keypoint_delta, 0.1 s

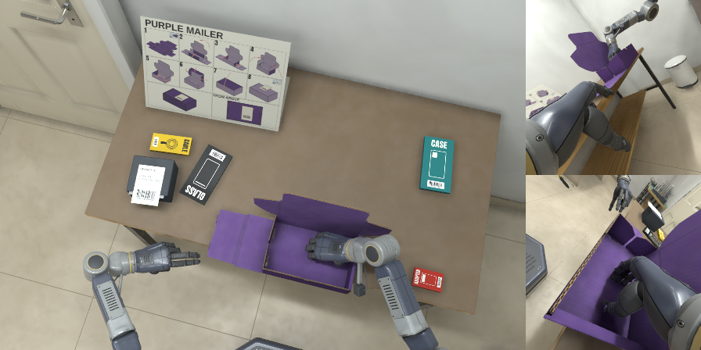R 162 1482 246, -1 100 0, -97 -1 25, 47, tips 15 16 124, 21 77 125, 4 77 125, -13 78 122, -27 80 110. L -247 1522 238, 57 82 10, -80 58 -15, 96, tips 15 12 123, 23 -105 125, 7 -107 125, -10 -40 66, -21 -39 60. Base. Camera 2279, -1 95 32, 100 1 0

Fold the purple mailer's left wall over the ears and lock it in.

R502507500492501500501500497t498501500i501501501m500500500r500500500l499500500 L511528502497500500498502500t500500500i500498500m500500500r500500500l500500500 B500500500
